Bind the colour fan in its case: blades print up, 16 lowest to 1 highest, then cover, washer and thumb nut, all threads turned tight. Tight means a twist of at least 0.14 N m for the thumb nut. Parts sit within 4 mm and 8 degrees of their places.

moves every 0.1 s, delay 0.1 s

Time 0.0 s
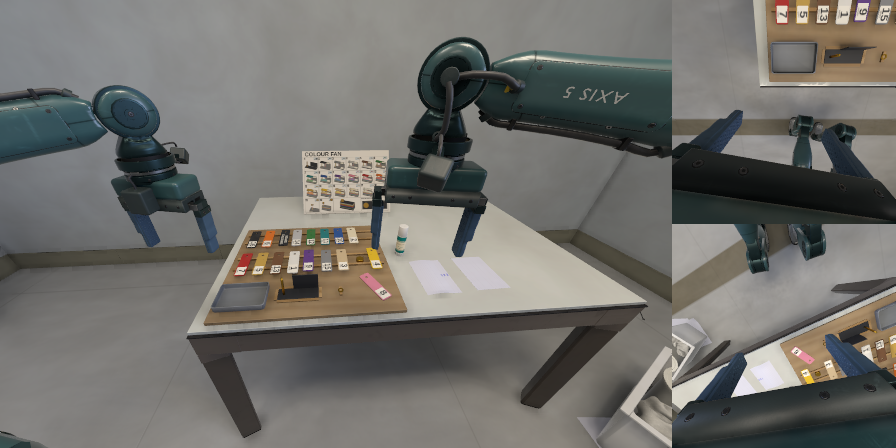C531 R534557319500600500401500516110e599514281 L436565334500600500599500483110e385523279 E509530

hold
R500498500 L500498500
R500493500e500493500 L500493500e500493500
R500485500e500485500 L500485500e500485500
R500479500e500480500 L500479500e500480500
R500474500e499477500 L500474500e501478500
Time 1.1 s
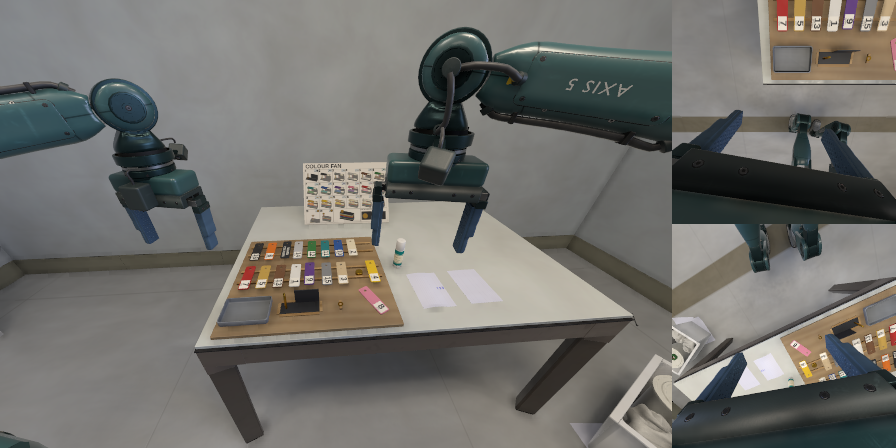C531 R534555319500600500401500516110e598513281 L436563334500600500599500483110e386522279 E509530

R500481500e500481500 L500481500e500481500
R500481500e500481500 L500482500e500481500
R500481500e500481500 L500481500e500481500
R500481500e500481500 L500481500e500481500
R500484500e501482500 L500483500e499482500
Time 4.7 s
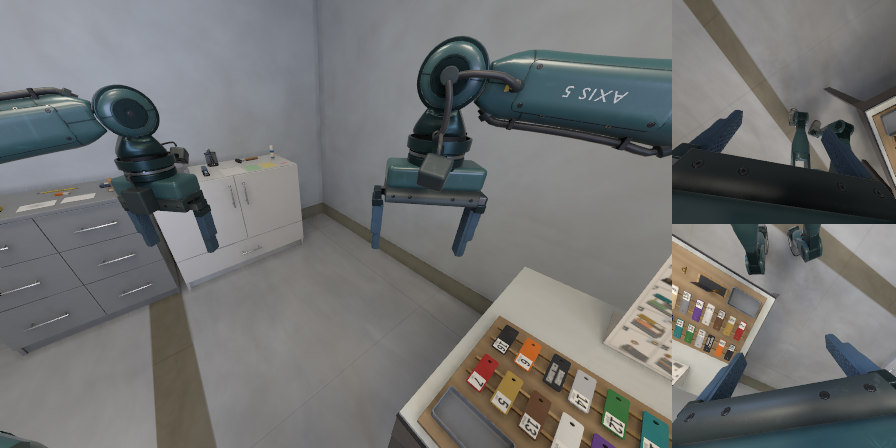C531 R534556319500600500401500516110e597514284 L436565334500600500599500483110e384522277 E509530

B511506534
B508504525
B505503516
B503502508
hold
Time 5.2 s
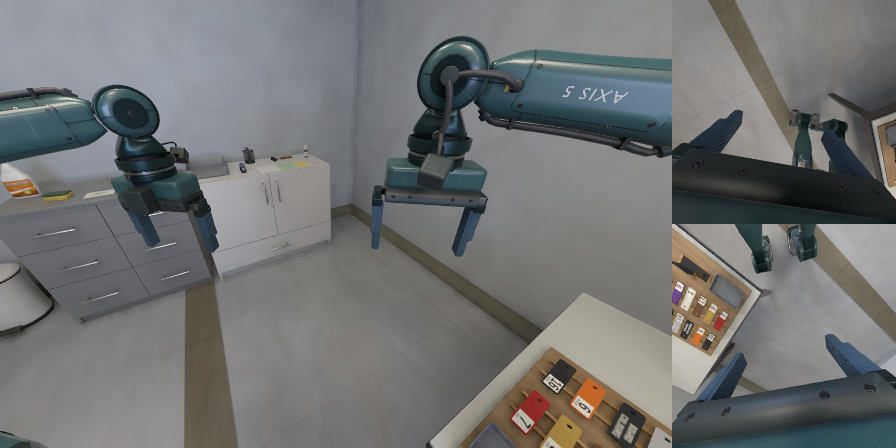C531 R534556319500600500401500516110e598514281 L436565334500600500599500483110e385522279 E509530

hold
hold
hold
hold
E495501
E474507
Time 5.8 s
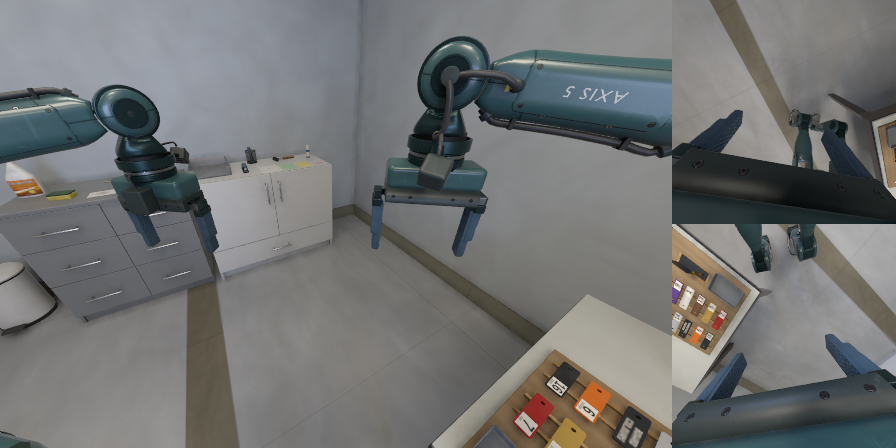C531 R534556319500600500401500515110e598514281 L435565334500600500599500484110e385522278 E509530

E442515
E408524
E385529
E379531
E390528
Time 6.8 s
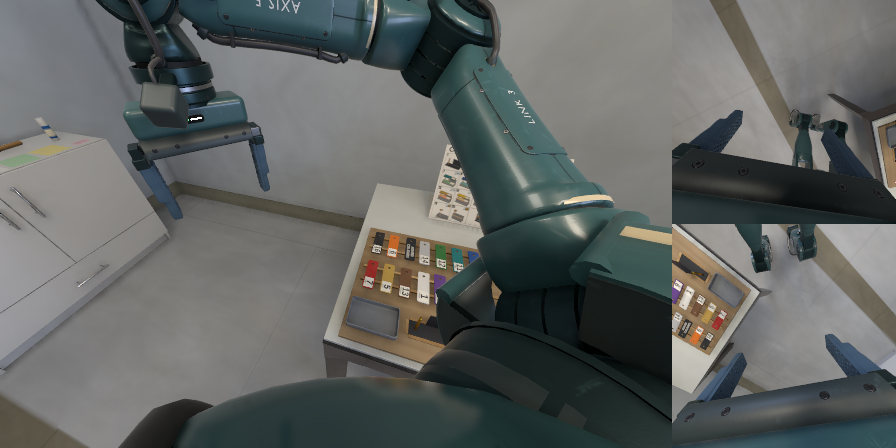C542 R463552315500600500417500444110e536510332 L381561259500600500583500555110e382518185 E466541

hold
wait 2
R504503504500509500460
R509508509500520500460
R517515517500531500460
R524521524500540500460
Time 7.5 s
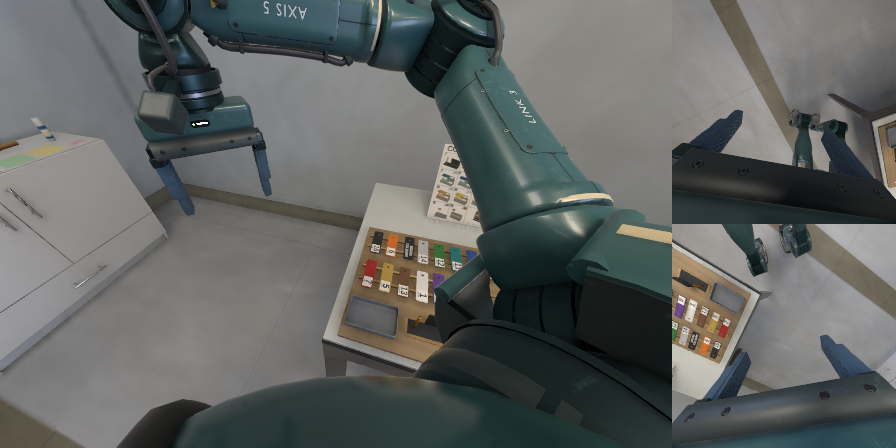C542 R467556319500600500405500468088e541511333 L381561259500600500583500555110e382518184 E465541

R531528531500543500460e535508506
R535531535500543500461e538509504
R536532536500544500500
R536533536500544500500
R537533536500543500500
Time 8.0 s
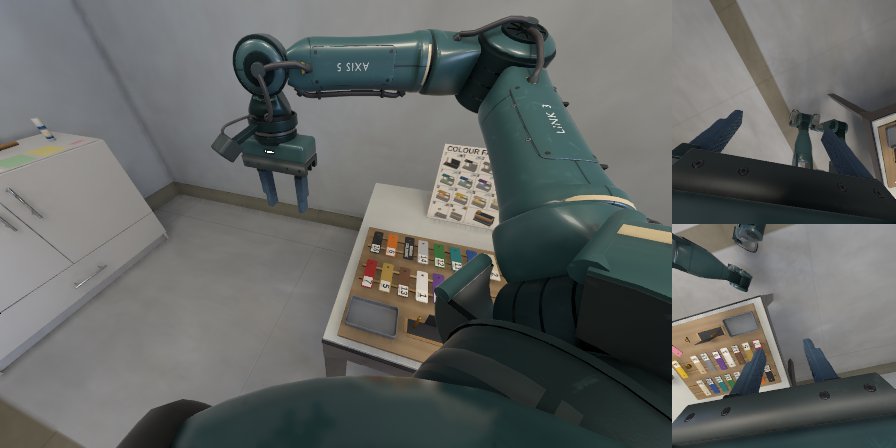C542 R485572338500600500413500549043e561518336 L381561259500600500583500555110e382518184 E465541

R537533537500543499500
R536532537500543499500
R537533537501544500500e526515496
R537534537501544500500e524513495
R536532537500543500500
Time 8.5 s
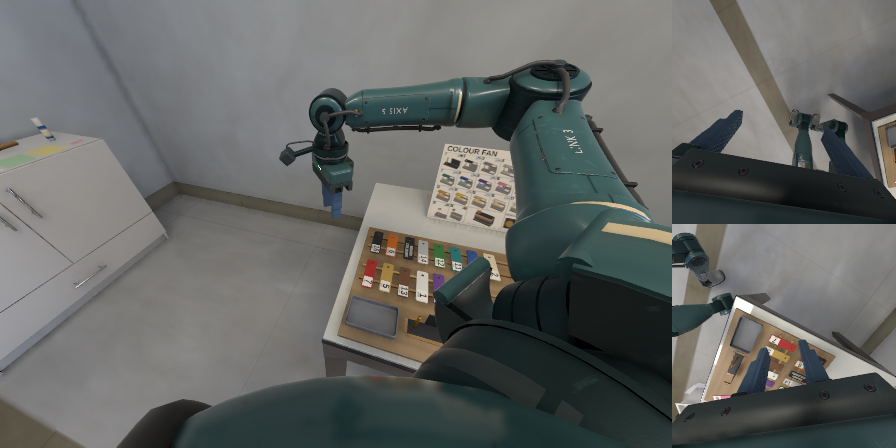C542 R505590358500600500477500597040e577527334 L381560259500600500583500555110e382518184 E465541

R537533537500544499500
R537533537501544499500
R537533537501544500500
R536535537501544500500
R534537535501543500500
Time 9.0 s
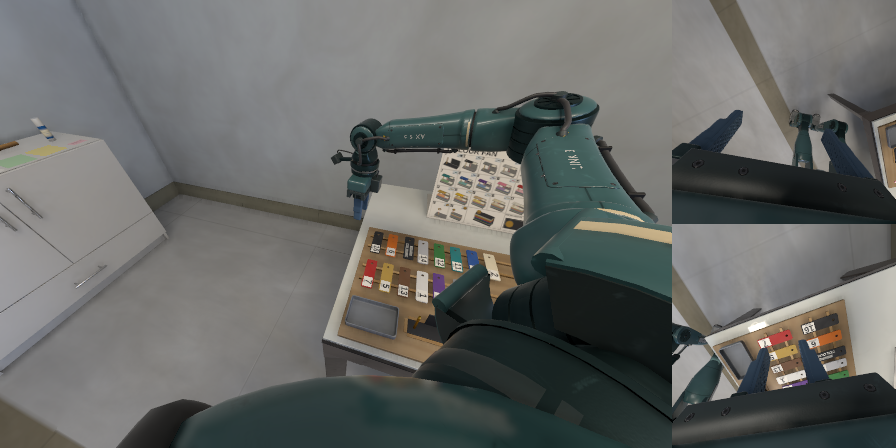C542 R526609379500600500557500582040e583536333 L381560259500600500583500555110e382518184 E465541

R532540533501543500500
R529543530500543500500
R526545527500544499500
R521542523501544499500
R516536518502542500500
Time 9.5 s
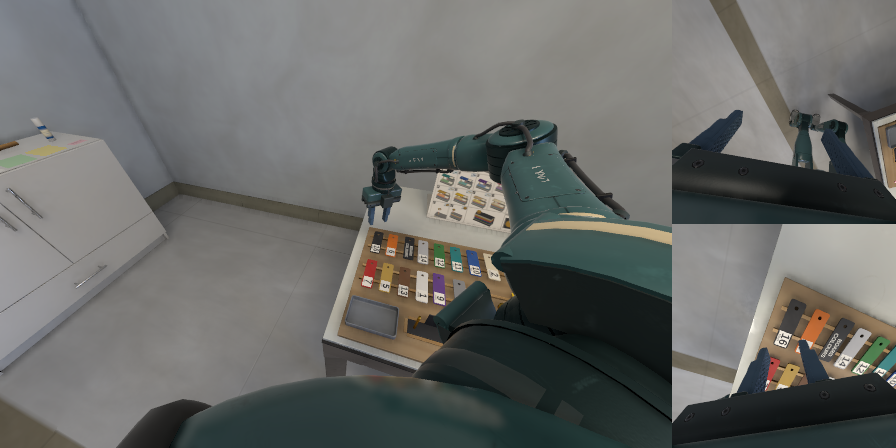C542 R541632394500600499599500514040e578546336 L381561259500600500583500555110e382518184 E465541

R512528513501536500500
R509521510501528500500
R504512506501517500500
R502505503500508500500
R499501501500503500500
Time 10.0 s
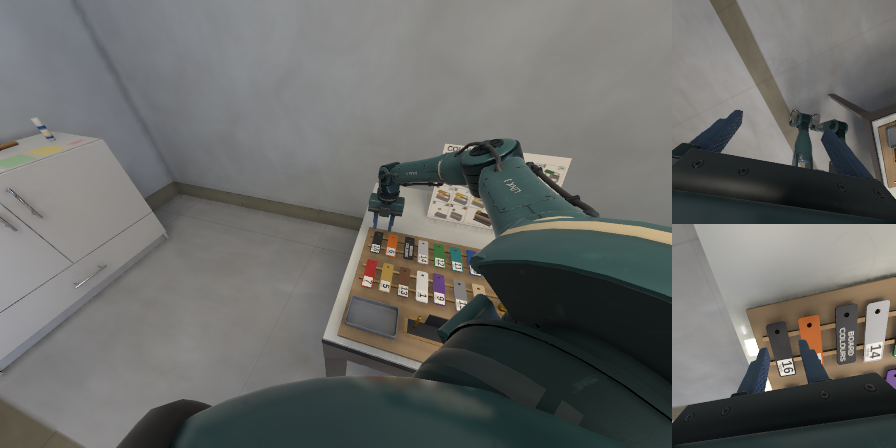C542 R546642399500600500595500469040e573552338 L381561259500600500583500555110e382518184 E465541

hold
hold
hold
hold
R500505502
R499511505500499500500
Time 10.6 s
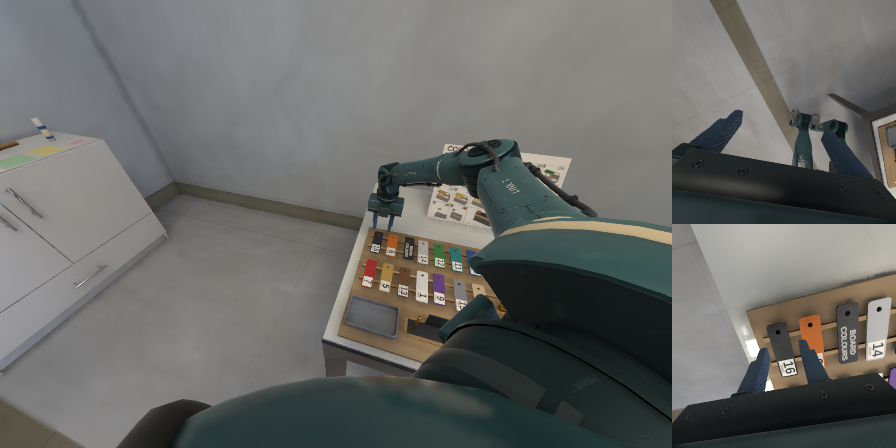C542 R545643399500600500595500469040e572553338 L381561259500600500583500555110e382518184 E465541

R498516507
R498517507
R499517505
R499516504
R499511502
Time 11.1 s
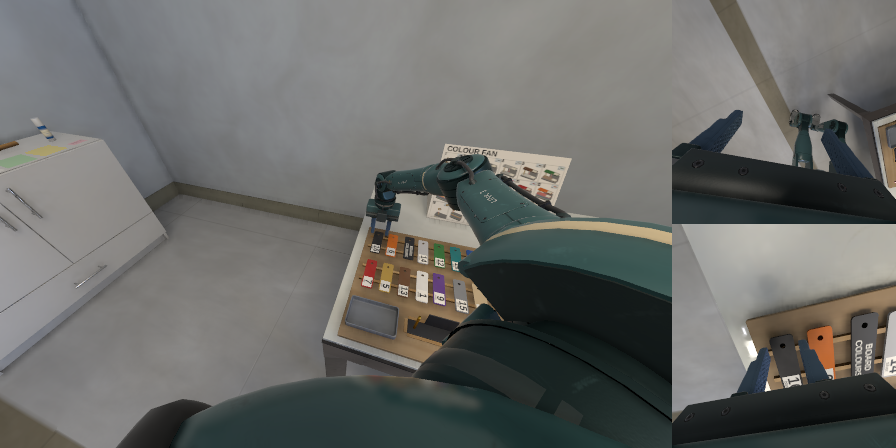C542 R545652402500600500595500469040e564561339 L381561259500600500583500555110e382518184 E465541

R499505501
hold
hold
R500500500500500500490
hold
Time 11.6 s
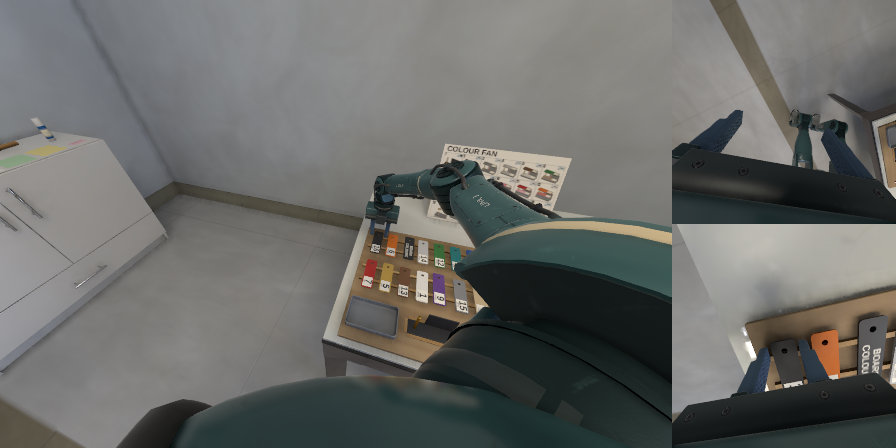C542 R545653402500600500595500469038e563562339 L381561259500600500583500555110e382518184 E465541

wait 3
R500500500500500500496
hold
hold
R500494500
R501487497500499500500
R503480486500495500500
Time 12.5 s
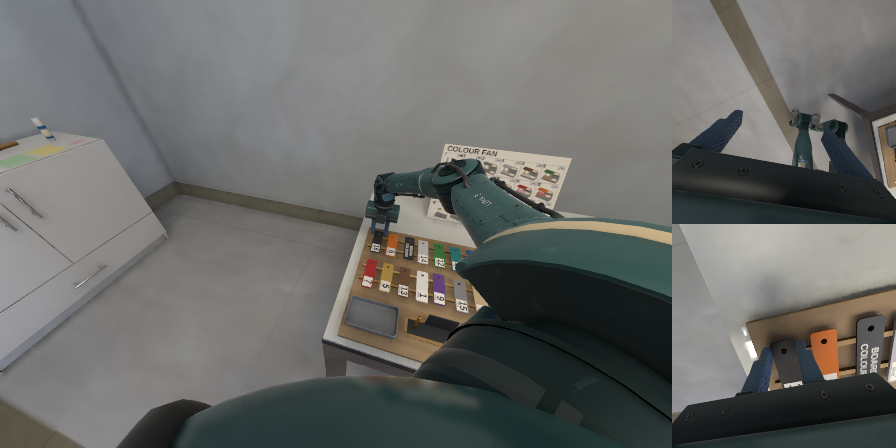C542 R545650402500600500595500470033e565560339 L381561259500600500583500555110e382518184 E465541

R504476474500490500500
R506473463499484500500
R506473456499478500500
R507478453499475501500
R508483450499475501500
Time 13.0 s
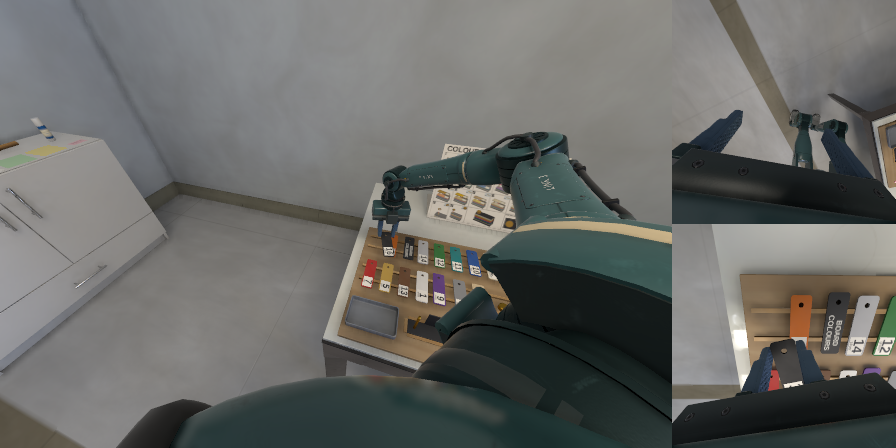C542 R548637382500600501600500502033e590546330 L381561259500600500583500555110e382518184 E465541

R508489449499475500500
R508493447499474500500
R508496447499475500500
R508498447499475500500
R509500447499475500500
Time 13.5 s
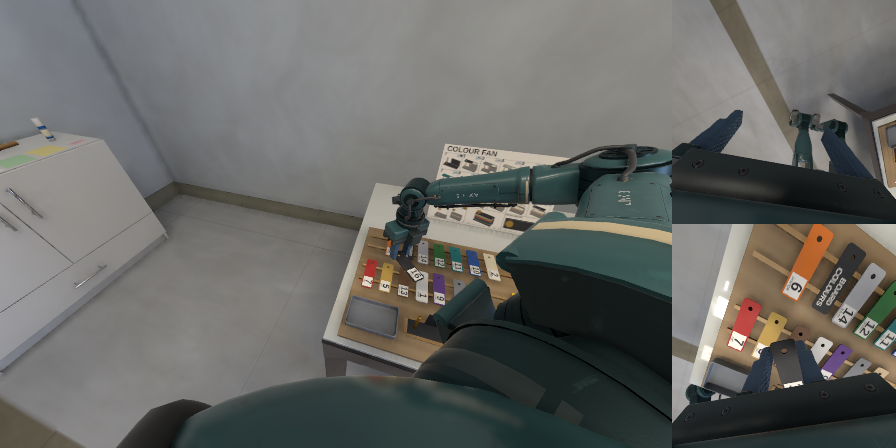C542 R552633354500600501588500548033e608547313 L381561259500600500583500555110e382518184 E465541

R509501447499475500500
R508501448499475500500
R508501449499475500500
R508500452500476500500e517501467
R507500456500476500500e514496472
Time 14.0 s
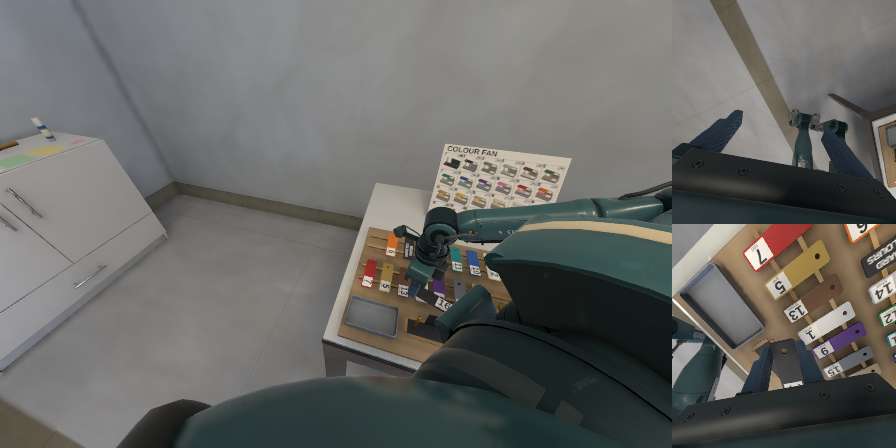C542 R557633326500600501556500583033e619549295 L381561259500600500583500555110e382518184 E465541

R505500465499479500500
R504500475499484500500
R503500485500490500500
R502501493500495500500
hold
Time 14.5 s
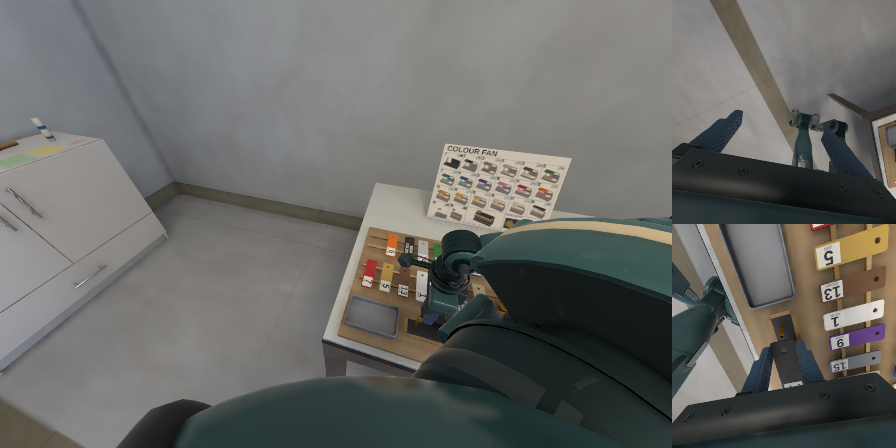C542 R559633314500600500533500595033e622546288 L381560259500600500583500555110e382518184 E465541

R500500500
hold
R500500500
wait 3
R497503501
R494507502
R494509503
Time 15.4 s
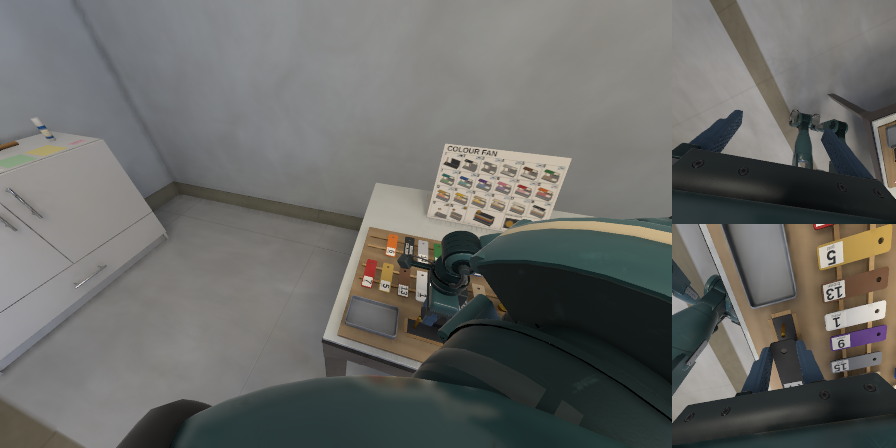C542 R558635314500600500533500594033e621547291 L381560259500600500583500555110e382518184 E465541

R495509503
R497508502
R499506501e497497509
R500506500
R500508500
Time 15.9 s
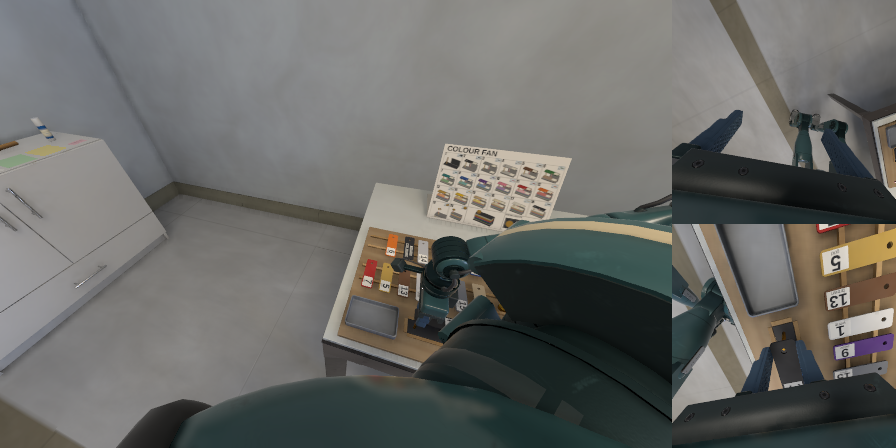C542 R556639315500600500533500595033e619546297 L381561259500600500583500555110e382518184 E465541

R500514500
R501521500
R501526500
R501526500
R501521500500499500500
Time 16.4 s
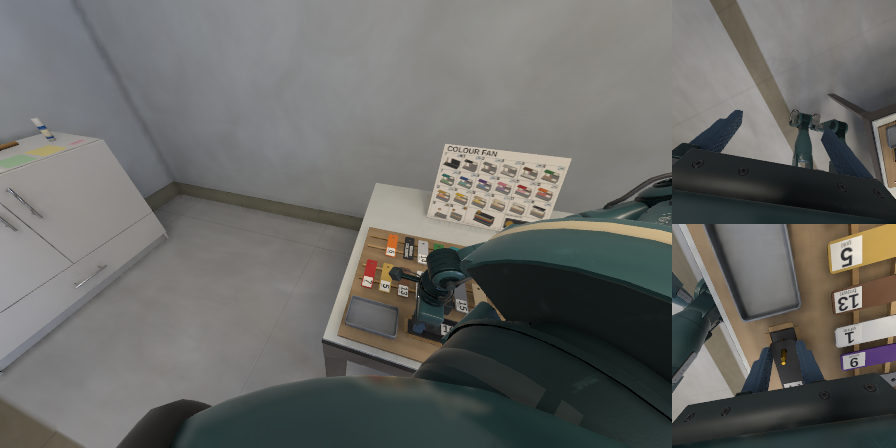C542 R556649315500600500533500595033e614548305 L381561259500600500583500555110e382518184 E465541

R500513499
R501506499500499499500
hold
hold
R501501500499500500510
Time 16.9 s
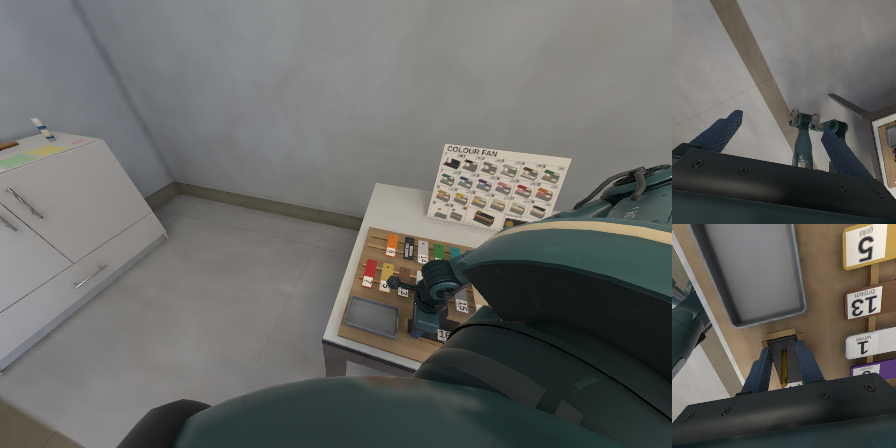C542 R556654315500600500531500595033e612549308 L381561259500600500583500555110e382518184 E465541

R501501500500500500507
R500500500500500500500
hold
R499493501
R499481501
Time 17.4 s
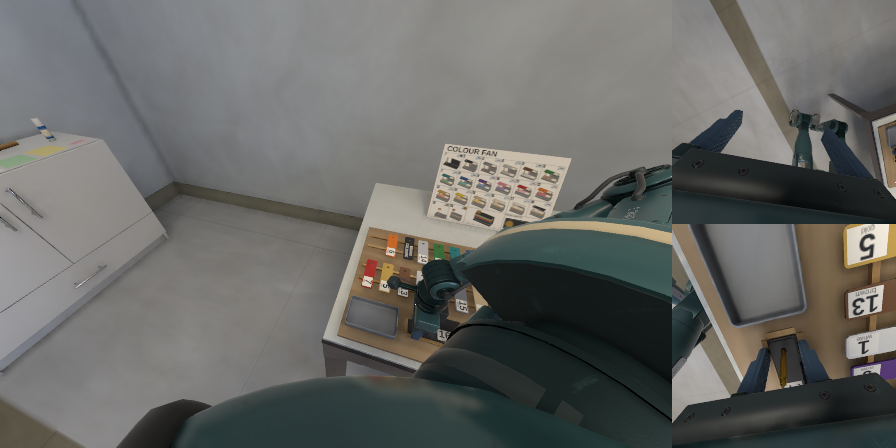C542 R556654315500600500531500595040e613549307 L381561259500600500583500555110e382518184 E465541

R500468500
R500457500
R505460503500503500500
R513474510500509500500
R521488516500516500500
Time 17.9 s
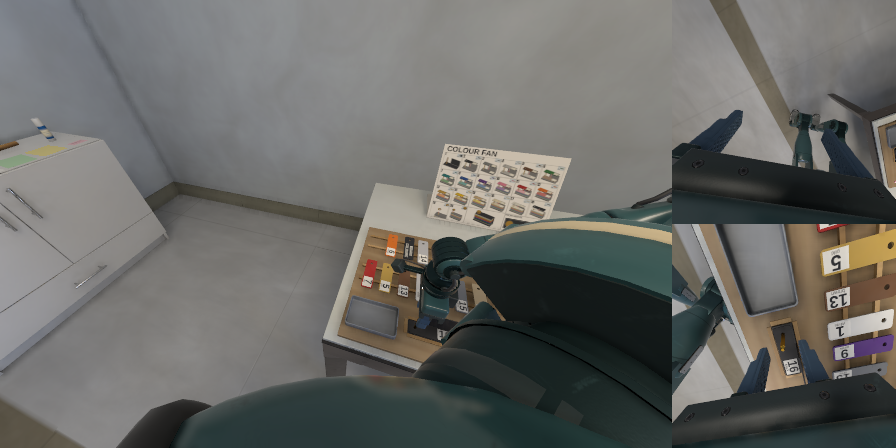C542 R558636316500600500535500594040e621545292 L381561259500600500583500555110e382518184 E465541

R525496518500523500500
R526500519500527500500
R526501520500529499500
R526503519500529499500
R525505518500529500500
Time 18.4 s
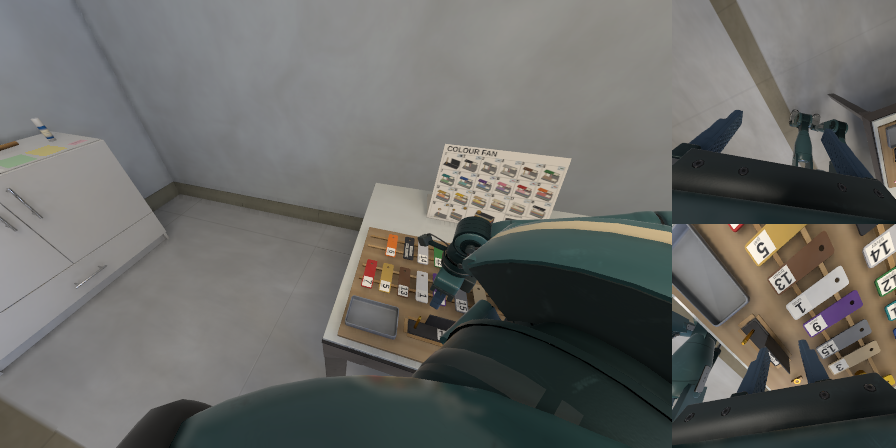C542 R571634326500600500573500568040e623543284 L381561259500600500583500555110e382518184 E465541

R526507518500529500500
R526509519500528500500
R525510518500528499500e500505502
R524511517500528499500e500506503
R524512517501528500500e499504505
